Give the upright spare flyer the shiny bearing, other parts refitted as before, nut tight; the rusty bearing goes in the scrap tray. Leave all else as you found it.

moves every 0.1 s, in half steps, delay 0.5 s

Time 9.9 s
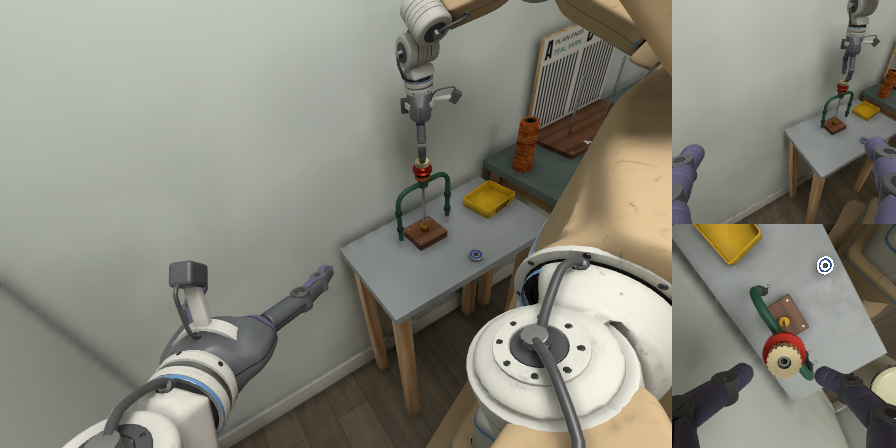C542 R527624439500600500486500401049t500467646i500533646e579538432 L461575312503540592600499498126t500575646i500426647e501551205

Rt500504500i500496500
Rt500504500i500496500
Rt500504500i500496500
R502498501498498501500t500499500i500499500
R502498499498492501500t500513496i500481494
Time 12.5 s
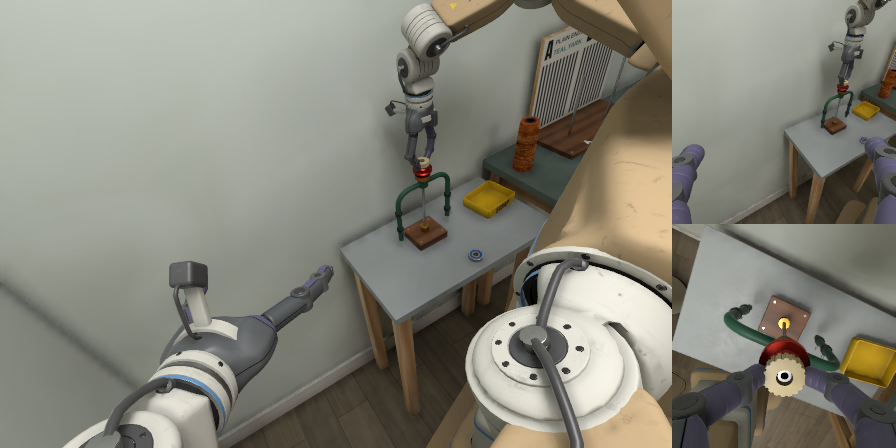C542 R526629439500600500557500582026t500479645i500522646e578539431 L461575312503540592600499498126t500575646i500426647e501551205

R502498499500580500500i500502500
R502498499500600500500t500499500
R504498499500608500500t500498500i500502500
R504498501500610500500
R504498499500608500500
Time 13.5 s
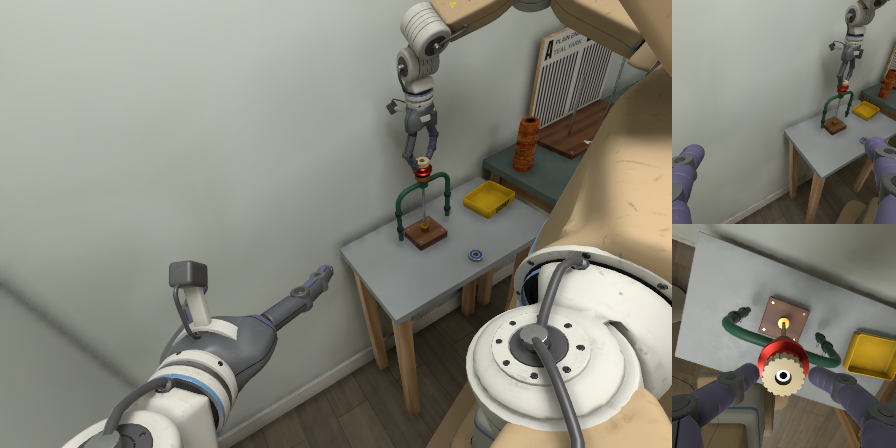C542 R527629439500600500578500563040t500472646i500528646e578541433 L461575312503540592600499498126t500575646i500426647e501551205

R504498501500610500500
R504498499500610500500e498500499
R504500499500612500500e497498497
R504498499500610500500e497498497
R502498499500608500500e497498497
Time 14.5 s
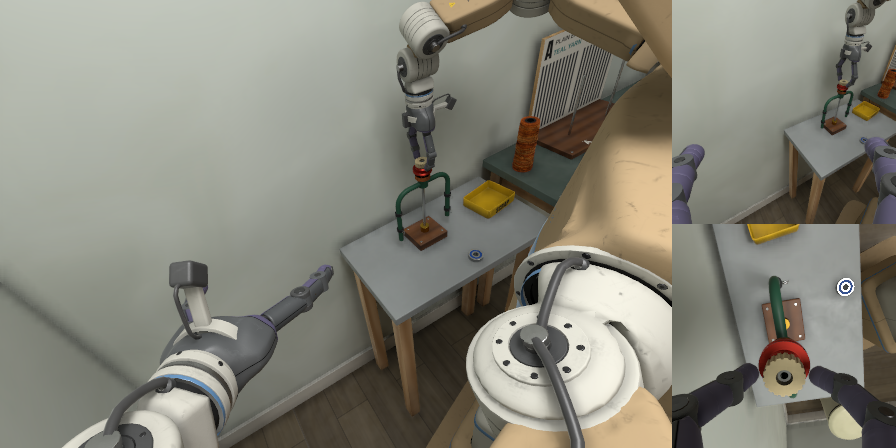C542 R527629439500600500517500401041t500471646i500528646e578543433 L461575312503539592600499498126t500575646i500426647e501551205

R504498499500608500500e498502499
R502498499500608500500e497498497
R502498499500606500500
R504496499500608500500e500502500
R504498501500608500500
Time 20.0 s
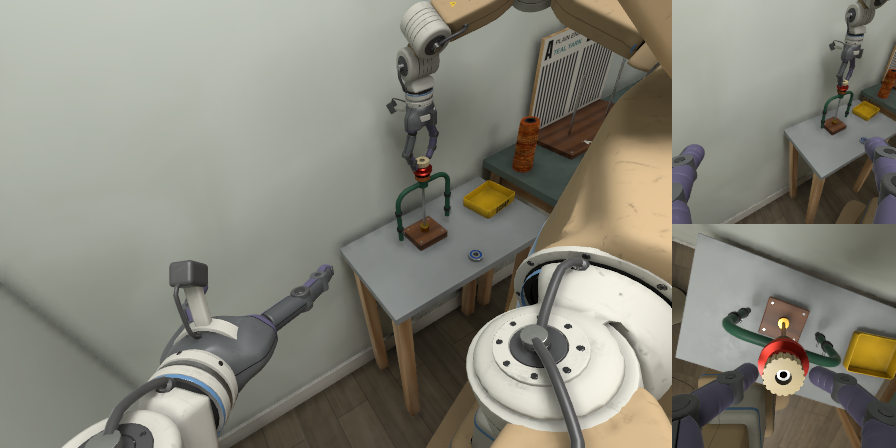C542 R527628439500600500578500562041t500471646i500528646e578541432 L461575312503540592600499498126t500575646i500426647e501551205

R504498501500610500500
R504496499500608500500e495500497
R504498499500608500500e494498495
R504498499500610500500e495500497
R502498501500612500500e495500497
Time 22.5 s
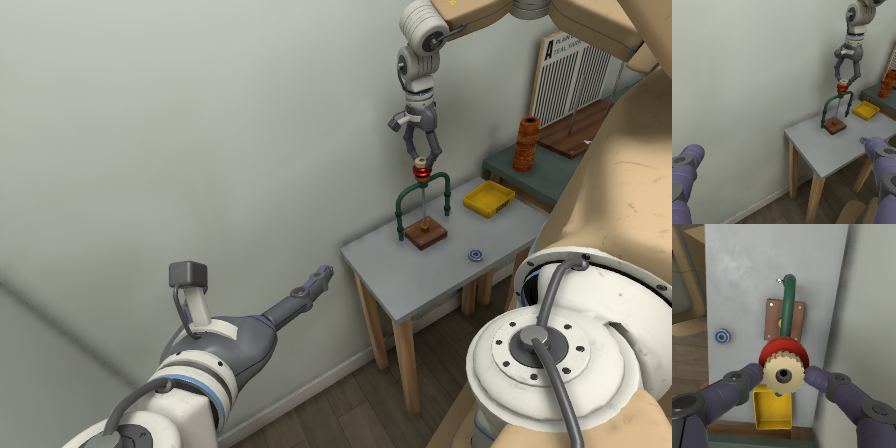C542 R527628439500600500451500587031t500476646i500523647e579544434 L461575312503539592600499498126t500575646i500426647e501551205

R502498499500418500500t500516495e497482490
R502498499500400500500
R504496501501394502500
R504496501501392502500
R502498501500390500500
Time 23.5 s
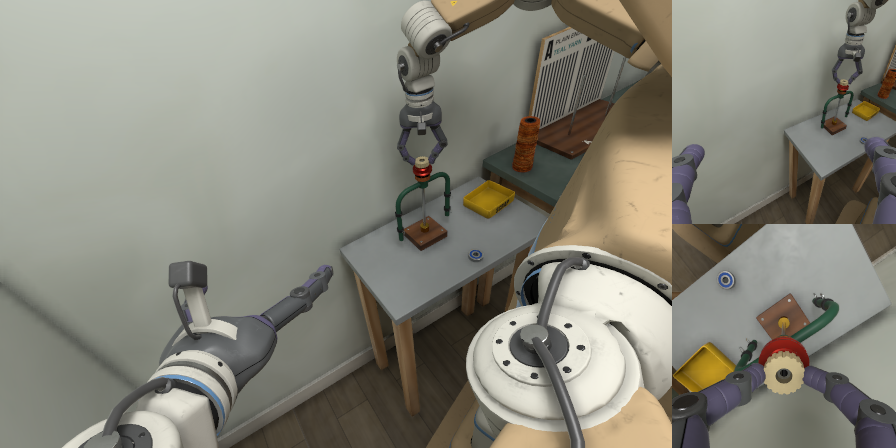C542 R527628439500600500400500507027t500478646i500522646e579539432 L461575312503539592600499498126t500575646i500426647e501551205

R504498499500390500500e496506501
R504498499500390500500
R504496501500388500500e496502499
R504498501500388500500
R504498501500394500500e497500497
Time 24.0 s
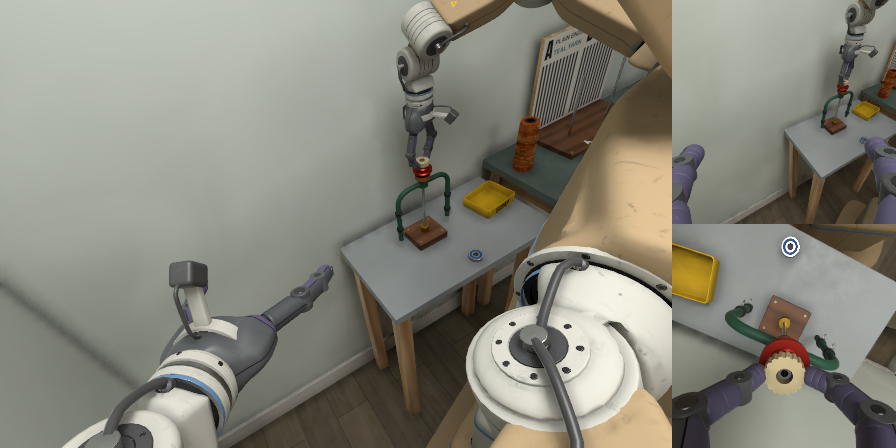C542 R527628439500600500452500412027t500478646i500522646e578538431 L461575312503540592600499498126t500575646i500426647e501551205

R504496501500390500500e498504499
R504498501500390500500
R504498501500390500500e498500499
R504496501500390500500e496506501
R504498501500392500500
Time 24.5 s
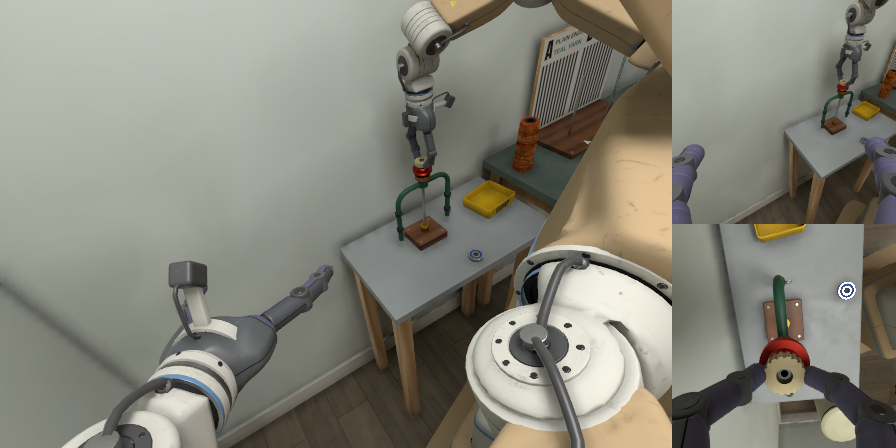C542 R526628439500600500551500414027t500478646i500522646e578538431 L461575312503539592600499498126t500575646i500426647e501551205

R504498501500390500500e498500499
R504496501500388500500e496506501
R502498501500392500500
R502498501500390500500e497500497
R502496501500390500500
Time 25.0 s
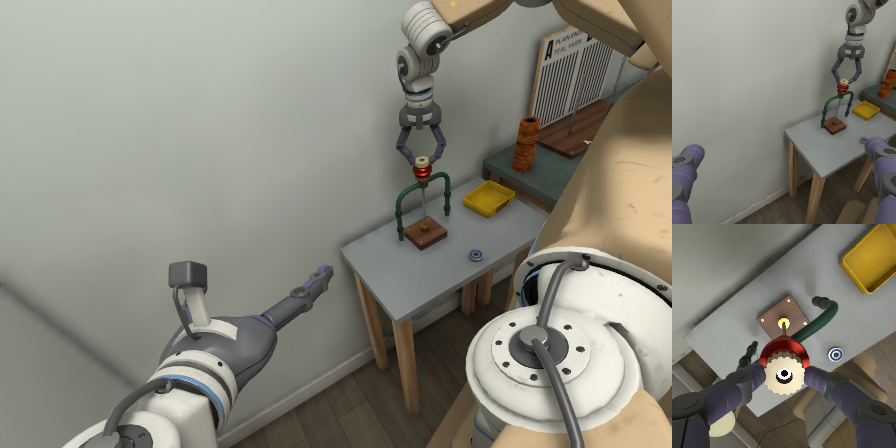C542 R526628439500600500600500499027t500478646i500522646e578538431 L461575312503539592600499498126t500575646i500426647e501551205

R502498501500394500500t500512496i500483494
R502498501500410500500t500504499i500494499
R502496501500434500500t500499500i500501500
R502498501500486500500t500497500i500503500
R502498501501542502500t500496500i500505500
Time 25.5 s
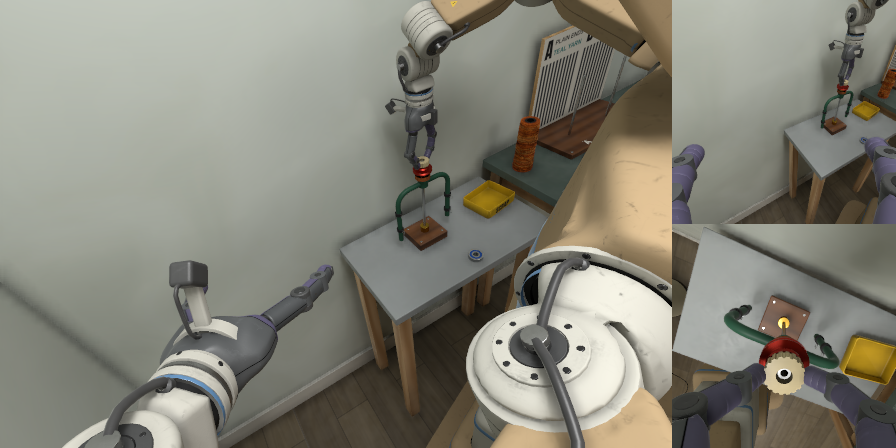C542 R527628439500600500550500586027t500478646i500522646e578538431 L461575312503539592600499498126t500575646i500426647e501551205

R504498499501580502500t500495500i500506500
R504498499500602500500t500496499i500504500
R502498499500608500500t500498500
R502498499500606500500
R504498499500608500500
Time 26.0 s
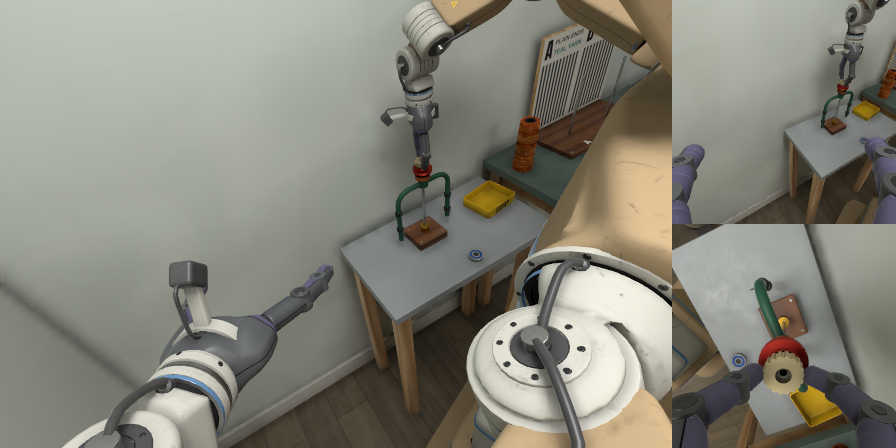C542 R527628439501600500499500600032t500475646i500524646e578536429 L461575312503540592600499498126t500575646i500426647e501551205

R504498499500608500500t500501500e497514505
R504498499500610500500e496506501
R502498499500610500500e498502499
R502498499500608500500
R504498499500606500500e497498497
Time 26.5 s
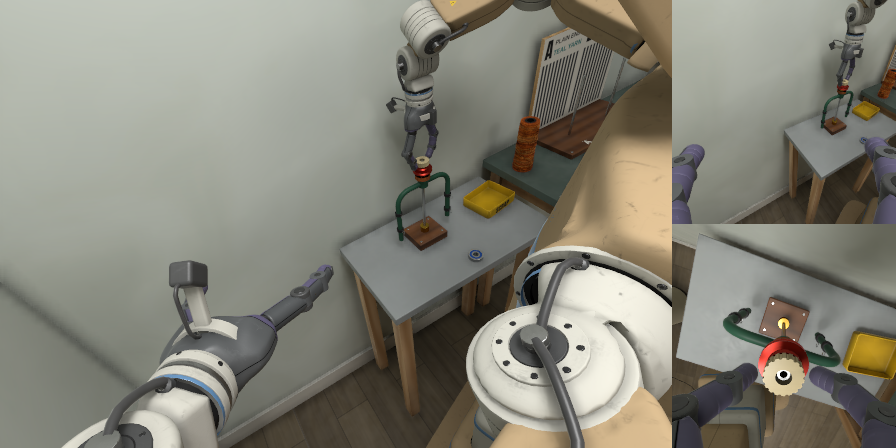C542 R526628439500600500584500554042t500470646i500529646e579542433 L461575312503540592600499498126t500575646i500426647e501551205

R504498501500608500500
R504496501502610499500e497498497
R504498501500610500500e494496495
R502498499500610500500
R502498499500610500500e498502499
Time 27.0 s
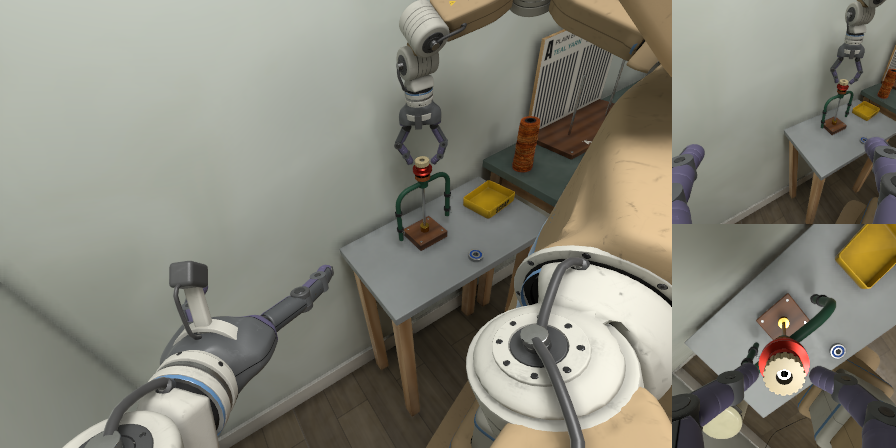C542 R526628439500600500590500455041t500471646i500529646e579542433 L461575312503539592600499498126t500575646i500426647e501551205

R504498499500610500500e497498497
R504498499500608500500e499498498
R504498499500610500500e498500499
R502498501500608500500e498502499
R502498501500608500500e498502499
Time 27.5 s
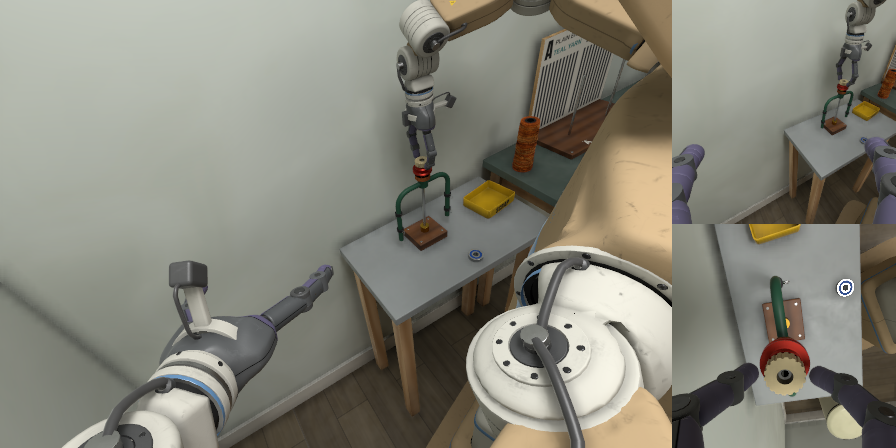C542 R526628439500600500507500400041t500471646i500529646e579542433 L461575312503539592600499498126t500575646i500426647e501551205

R504498499500608500500e498502499
R504496499500610500500e498500499
R504498499500612500500
R502498501500610500500e500502500
R504498501500610500500
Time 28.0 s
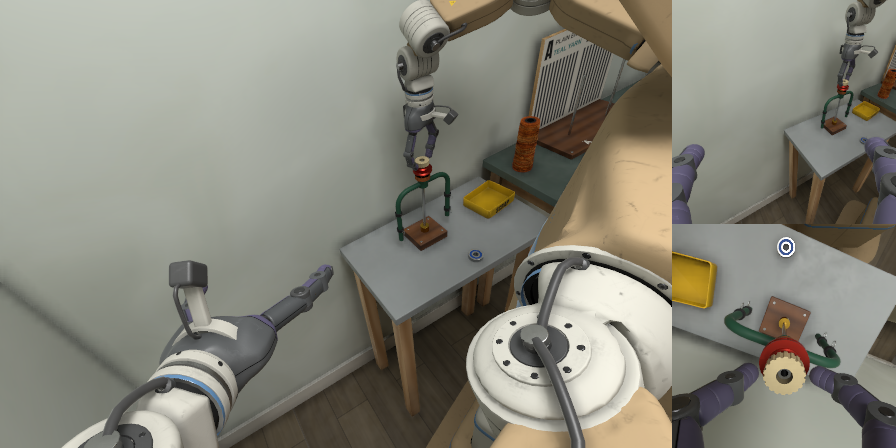C542 R527628439500600500424500435041t500471646i500529646e578542433 L461575312503539592600499498126t500575646i500426647e501551205

R504498499500606500500t500505500i500496500e498500499
R504498499500592500500
R502498499502568499500t500505500i500496500
R502498501500540500500t500505500i500496500
Rt500501500i500496500
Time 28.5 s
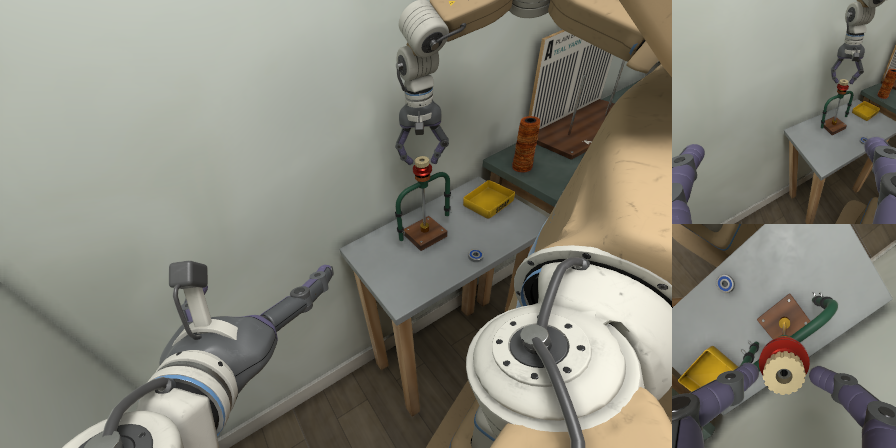C542 R527628439500600500409500541041t500471646i500529646e579543433 L461575312503540592600499498126t500575646i500426647e501551205

R502498499501502502500i500496500
Rt500503499i500499500
Rt500509497i500492497
R504498499500494500500t500515495i500484494
R504498501500472500500t500518494i500478492
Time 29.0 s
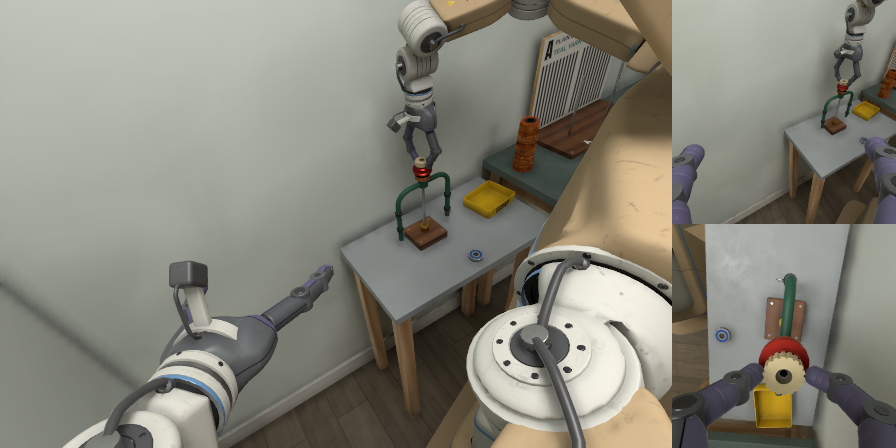C542 R527628439501600500451501587032t500476646i500524646e578544434 L461575312503539592600499498126t500575646i500426647e501551205

R502496501500446500500
R502496501500418500500t500516494e497480489
R502496501500400500500
R502496501500392500500
R504496501500390500500
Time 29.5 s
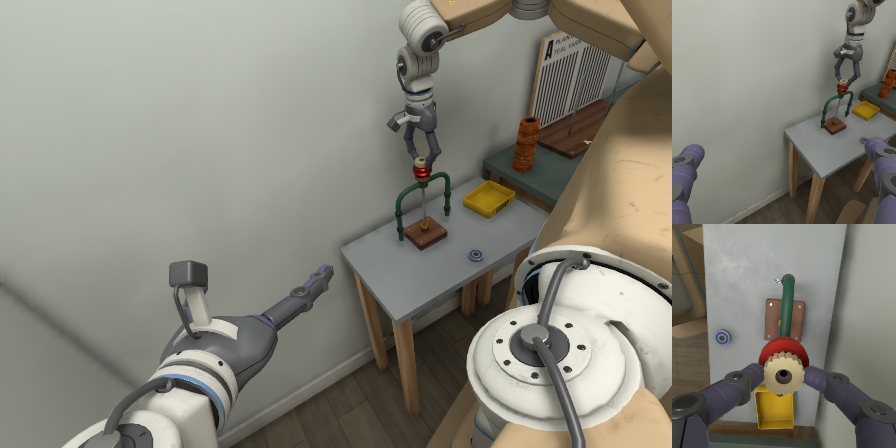C542 R527628439500600500450500587028t500477646i500522646e579544434 L461575312503540592600499498126t500575646i500426647e501551205

R504496501500392500500
R502498501500392500500e497498497
R502496501498392501500
R504496501498392501500e498504501
R504496499500390500500
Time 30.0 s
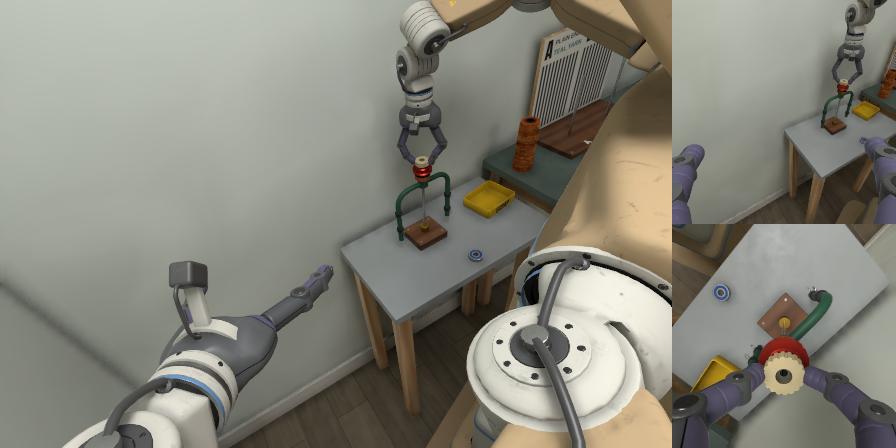C542 R527628439500600500404500526027t500478646i500521646e578540432 L461575312503539592600499498126t500575646i500426647e501551205

R502496499500390500500e498502499
R502496499500388500500
R504496499501390502500e498500499
R504496499501390502500e498504501
R504498501500392500500e498504501
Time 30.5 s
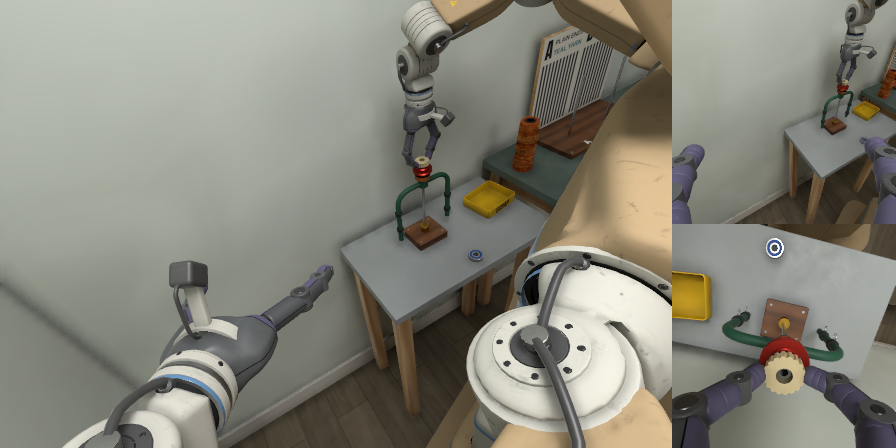C542 R527628439500600499435500424027t500478646i500522646e578538431 L461575312503540592600499498126t500575646i500426647e501551205

R504496501500392500500
R504496501500388500500e495500497
R504498501500392500500
R504496501500390500500e498502499
R504496501501388502500
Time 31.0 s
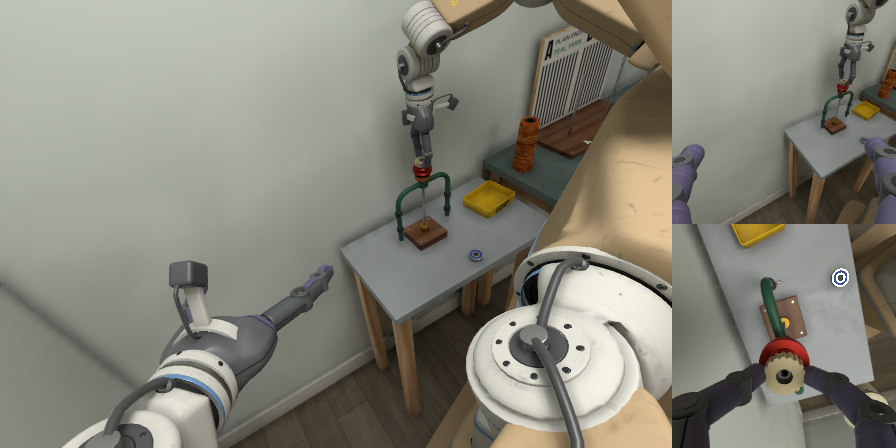C542 R527628439500600500532500405027t500478646i500522646e578539431 L461575312503540592600499498126t500575646i500426647e501551205

R504498501501390502500e498502501
R504496501500392500500e496506501
R504496501500392500500e496506501
R502498501500392500500
R502496501500390500500e497500497
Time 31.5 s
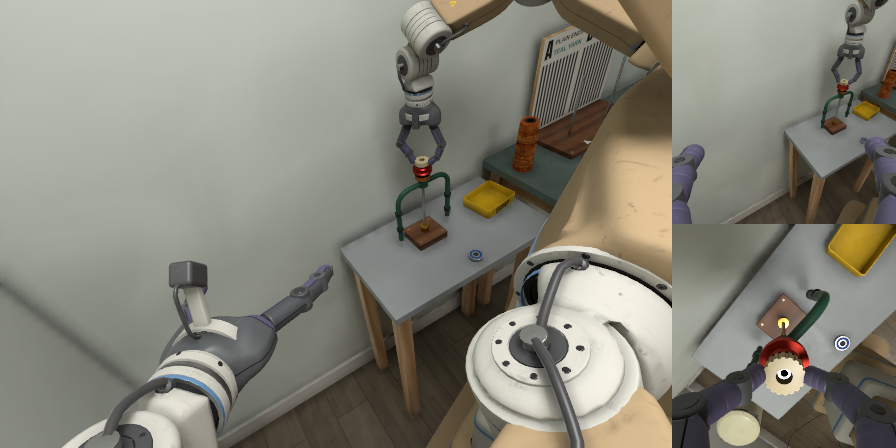C542 R526628439500600500598500480027t500478646i500522646e578538431 L461575312503539592600499498126t500575646i500426647e501551205

R504496501501392502500
R502498501498396501500t500512496i500483494
R502496501500410500500t500504499i500494498
R502496501500432500500t500499500i500501500
R504498501500488500500t500497500i500504500
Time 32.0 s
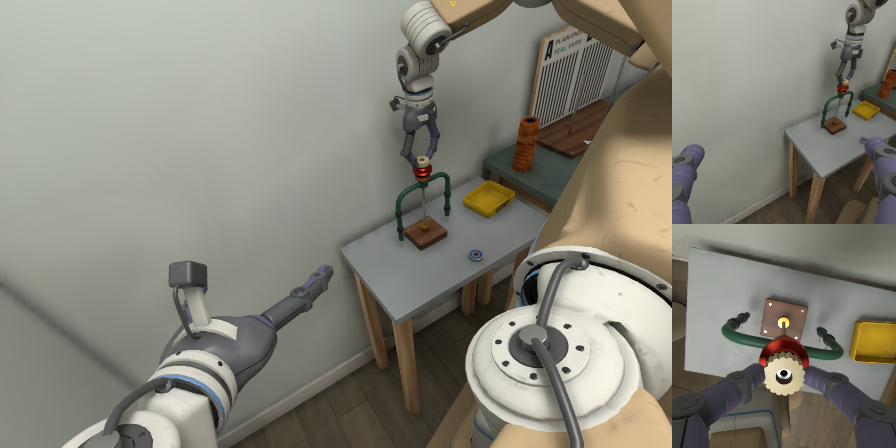C542 R526628439500600500574500567027t500478646i500522646e578538431 L461575312503540592600499498126t500575646i500426647e501551205

R504498499500542500500t500496500i500505500
R504498499501580502500t500495499i500505500
R502498499501602502500t500497500
R502498501500608500500
R504498499500610500500
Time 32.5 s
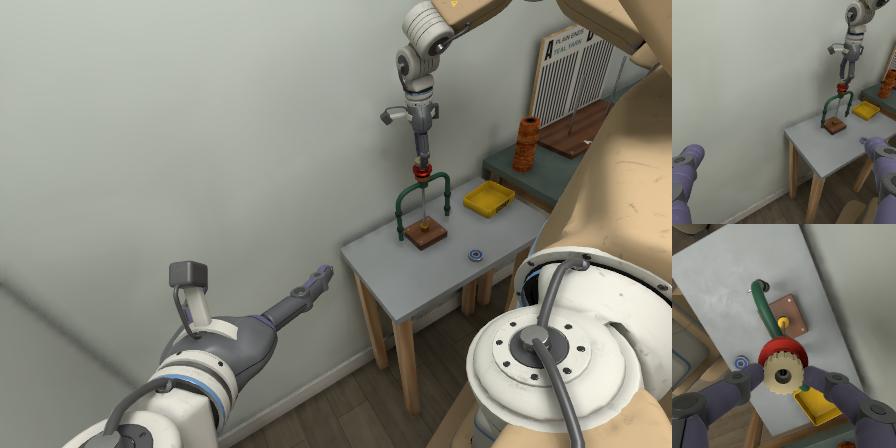C542 R527628439501600500496500600031t500476646i500523646e578536429 L461575312503540592600499498126t500575646i500426647e501551205

R504498499500610500500
R504498499500610500500e497512503
R504498499500610500500
R502496499500608500500e495500497
R502498501500610500500e494496495
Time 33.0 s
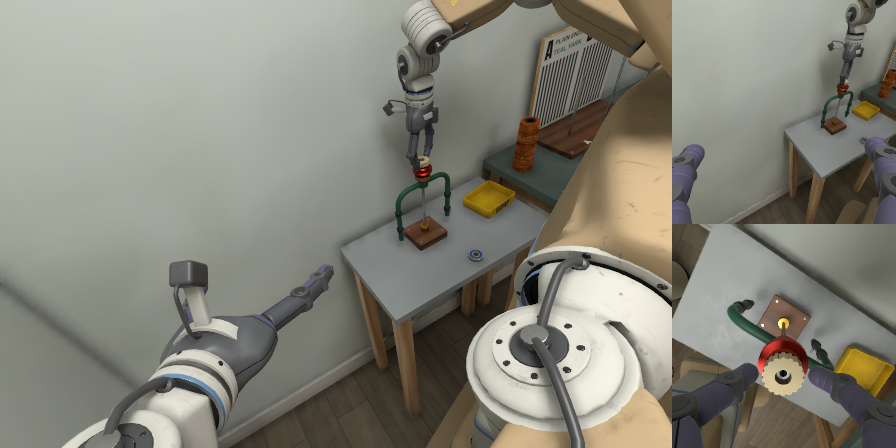C542 R526628439500600500571500571041t500471646i500528646e579540432 L461575312503540592600499498126t500575646i500426647e501551205

R504498499500610500500e497498497
R504498499500608500500e498500499
R502498501500608500500
R502498499500610500500e496504499
R504498499500612500500e497500497
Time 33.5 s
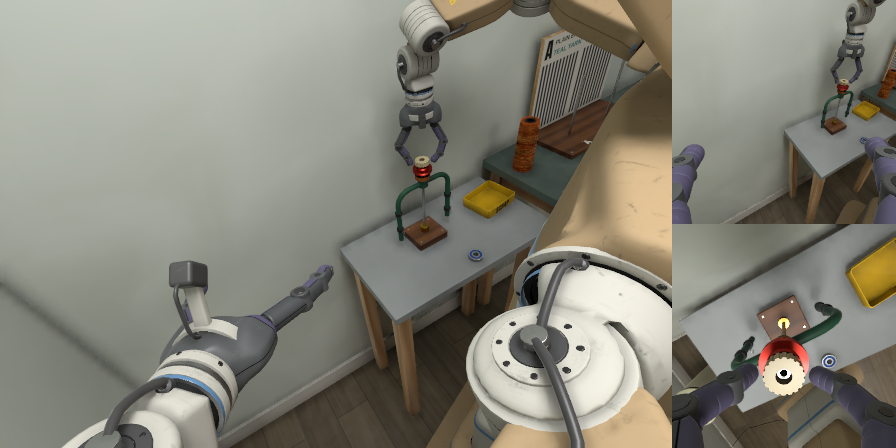C542 R527627439500600500599500485041t500471646i500528646e579542433 L461575312503540592600499498126t500575646i500426647e501551205

R504498499500608500500e497498497
R504498501500610500500e498500499
R504496501500610500500e495500497
R502498499500608500500e495502497
R502498499500608500500e498502499
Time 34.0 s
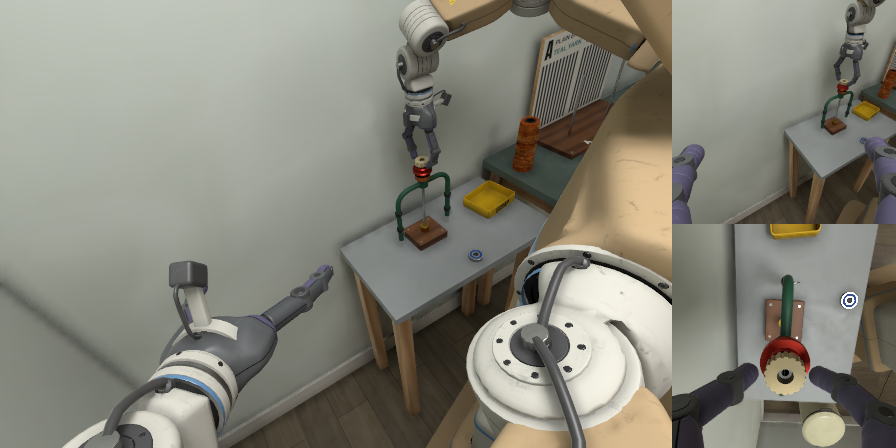C542 R526628439500600500528500404041t500471646i500528646e579542433 L461575312503540592600499498126t500575646i500426647e501551205

R504498499500608500500e498500499
R504498501500610500500e498502499
R502498501500608500500e498502499
R504498499500608500500e498500499
R504498499500610500500e498500499
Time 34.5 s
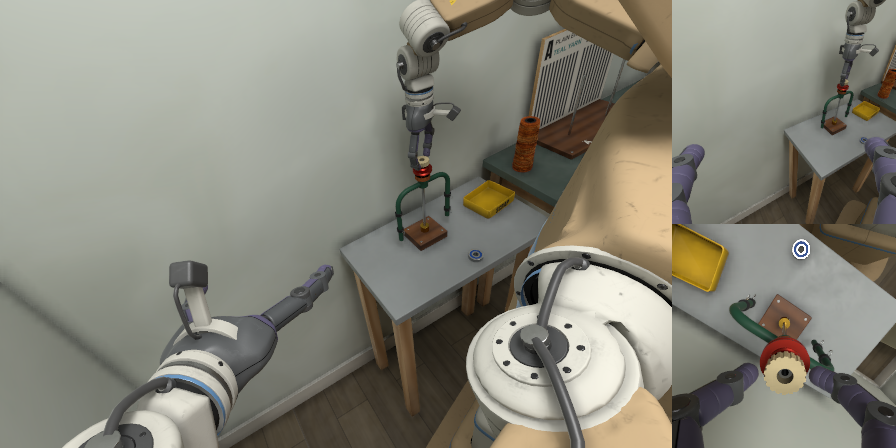C542 R527628439500600500439500421041t500471646i500528646e579542433 L461575312503540592600499498126t500575646i500426647e501551205

R502498499500608500500e498502499
R502498499500604500500t500505500i500495500
R504498499500592500500e499508502
R504498501500570500500t500505500
R504496501501538502500t500505500i500495500
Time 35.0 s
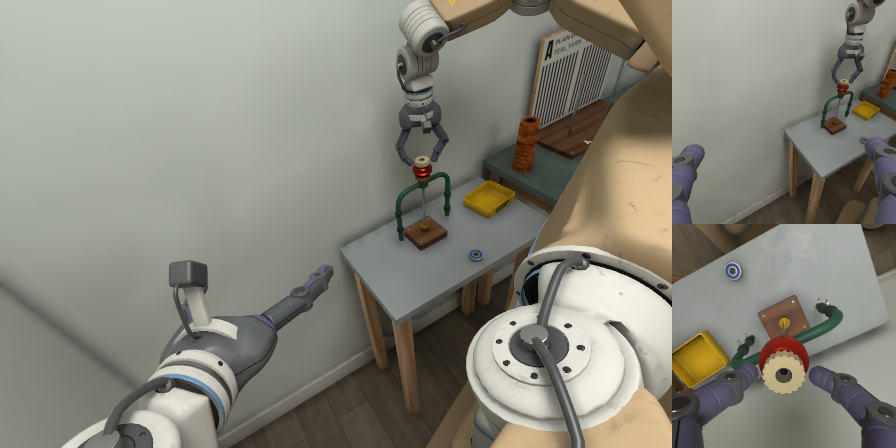C542 R527628439500600500403500523041t500471646i500528646e578542433 L461575312503539592600499498126t500575646i500426647e501551205

Rt500501500i500495500
R502498499500502500500t500502500i500499500
Rt500507497i500491497
Rt500514495i500483494
R504498501500494500500t500517493i500478491
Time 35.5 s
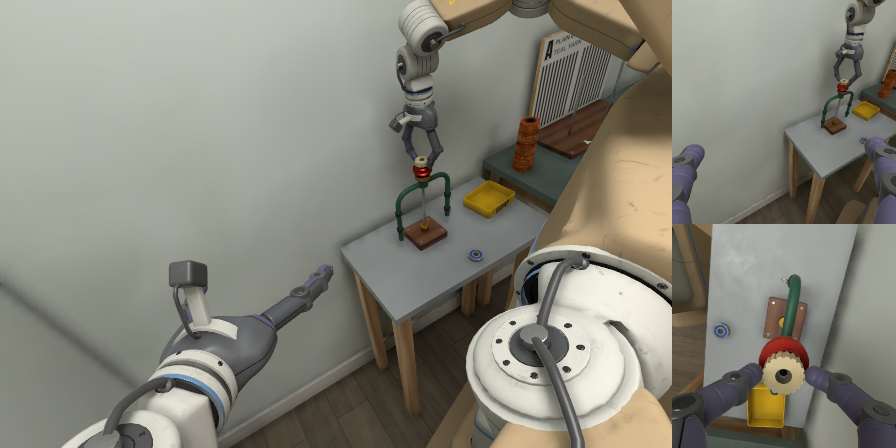C542 R527628439500600499447501585032t500475646i500524646e578543434 L461575312503540592600499498126t500575646i500426647e501551205

R504498501500472500500
R502496501500446500500t500516495i500478492
R502496501500422500500
R502496501501402502500e497482490
R504496501501394502500
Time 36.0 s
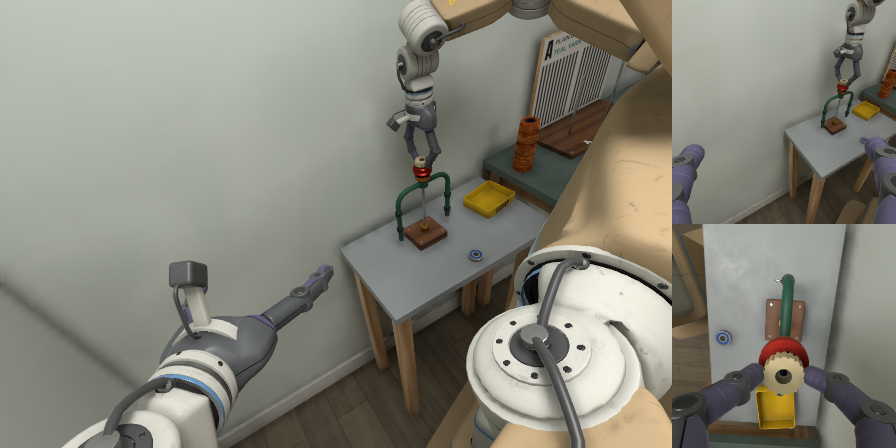C542 R527628439500600499452501588028t500477646i500522646e579544434 L461575312503540592600499498126t500575646i500426647e501551205

R504498499500394500500
R502498499500396500500
R504498499500394500500
R504498501500394500500e498500499
R504498501500392500500e497510503
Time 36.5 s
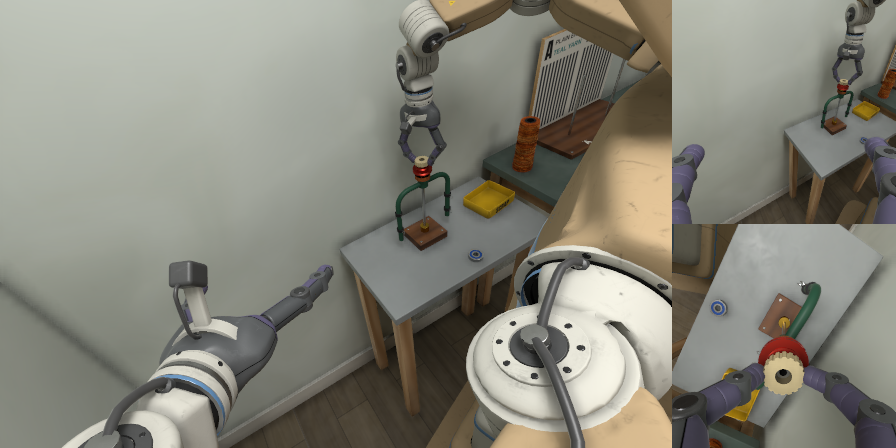C542 R526628439500600500412500548027t500477646i500521646e578541433 L461575312503540592600499498126t500575646i500426647e501551205

R504498501500394500500
R502496499500396500500e497500497
R502496499500396500500
R504498499500396500500e498502499
R504496499500392500500
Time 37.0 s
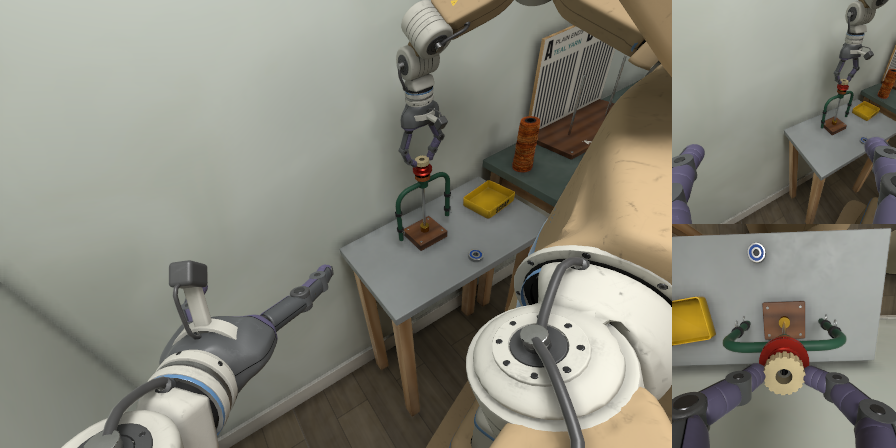C542 R527628439500600500418500443027t500478646i500522646e578539432 L461575312503539592600499498126t500575646i500426647e501551205

R504496501500398500500e498500499
R502494499500412500500
R504496499500434500500e498504501
R504496501500460500500
hold
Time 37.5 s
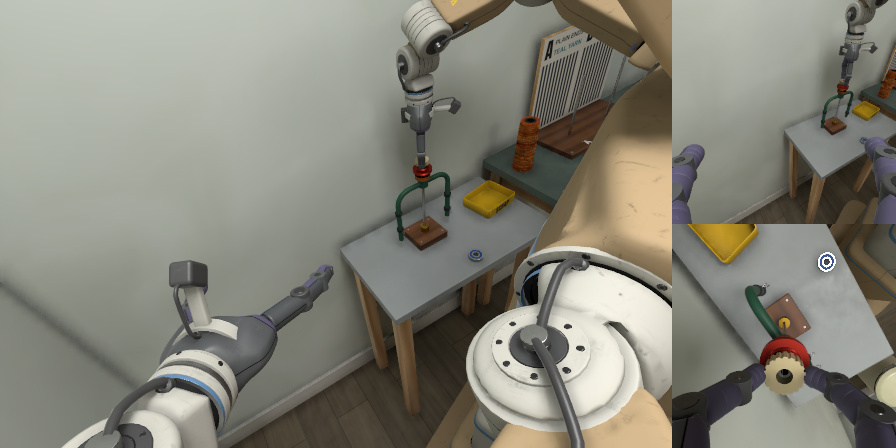C542 R527627439500600500503500400027t500478646i500522646e578538431 L461575312503540592600499498126t500575646i500426647e501551205

hold
hold
R502484499
R503470497500502500500
R509470481500508500500
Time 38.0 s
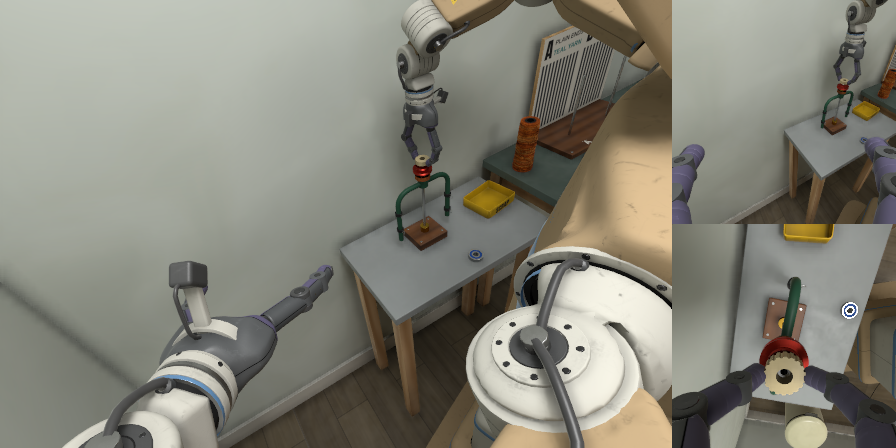C542 R527627439500600500561500420027t500478646i500522646e579538431 L461575312503539592600499498126t500575646i500426647e501551205

R514478462500516500500
R522498439500526500500
R525522424498534501500
R522548420498536501500
R517566432500536500500
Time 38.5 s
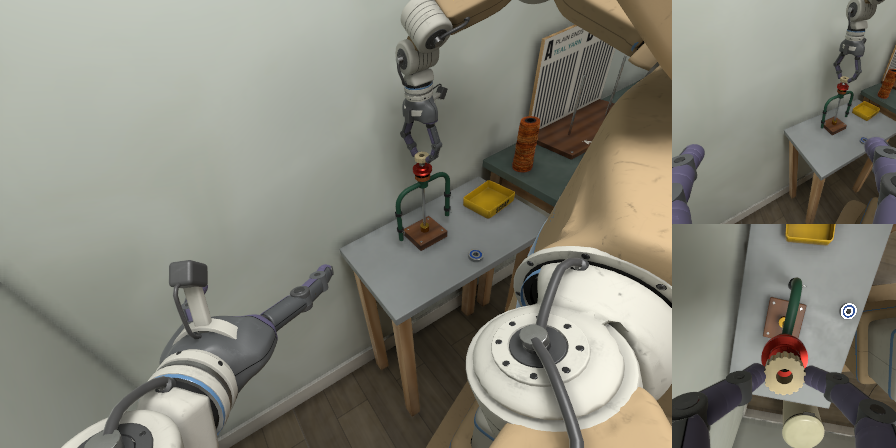C542 R527623438500600500559500420027t500478646i500522646e580535430 L461575312503540592600499498126t500575646i500426647e501551205

R511582445500538500500
R507590460498538501500
R503594474498538501500
R501596483500538500500e473566500
R500600487501538502500e473568493
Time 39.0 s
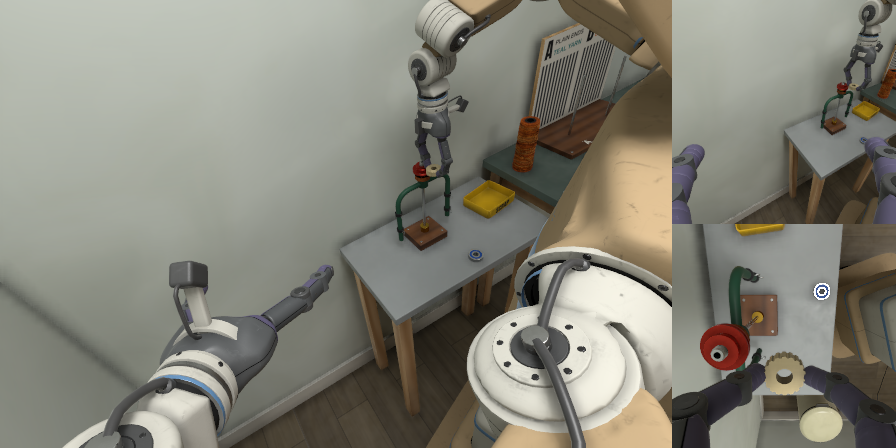C542 R531629420500600500535500406027t500478646i500522646e580541433 L461575312503540592600499498126t500575646i500426647e501551205

R500598492501538502500
R500598494501536502500
R501596498501536502500
R502584499501532502500
R504574499501526502500
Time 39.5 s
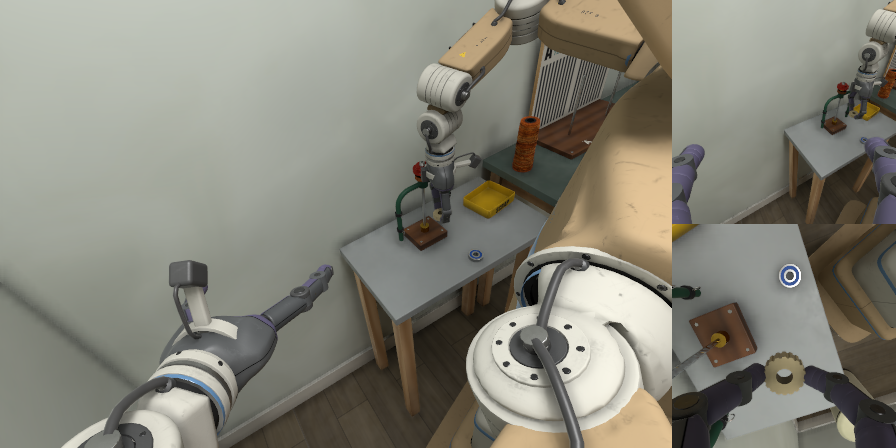C542 R532655412501600500500500400027t500478646i500522646e572559433 L461575312503540592600499498126t500575646i500426647e501551205

R504552499501516502500
R502534499
R502516501
hold
hold
